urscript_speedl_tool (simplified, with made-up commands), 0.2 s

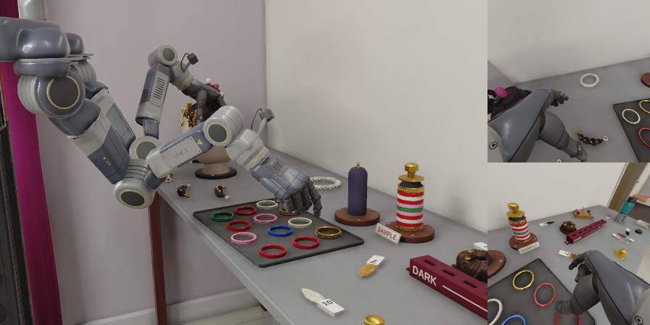R 107 344 1055, 26 90 36, 79 3 -62, 45, tips 15 6 124, 15 88 125, 6 44 74, -10 40 66, -21 39 60. L -93 228 1548, 22 94 -26, -75 0 -66, 96, tips 15 12 123, 21 -106 124, 4 -106 125, -13 -107 122, -28 -104 102. Base. Camera 1209, -1 22 97, 100 3 0

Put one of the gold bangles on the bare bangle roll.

right: speedl(in_tool([0.154, 0.010, 0.165, 0.27, 0.24, -0.58]), a=5)
right: rq_move(137)
right: set_thumb([0.000, 0.000, 0.000])
right: set_index([0.000, 0.000, 0.000])
right: set_middle([0.000, 0.000, 0.000])
right: set_ring([0.000, 0.000, 0.000])
right: set_little([0.000, 0.000, 0.000])
left: speedl(in_tool([0.000, 0.000, 0.000, 0.00, 0.00, 0.00]), a=5)
left: rq_move(0)
left: set_thumb([0.000, 0.000, 0.000])
left: set_index([0.000, 0.000, 0.000])
left: set_middle([0.000, 0.000, 0.000])
left: set_ring([0.000, 0.000, 0.000])
left: set_little([0.000, 0.000, 0.000])
set_base([0.000, 0.000, 0.00])
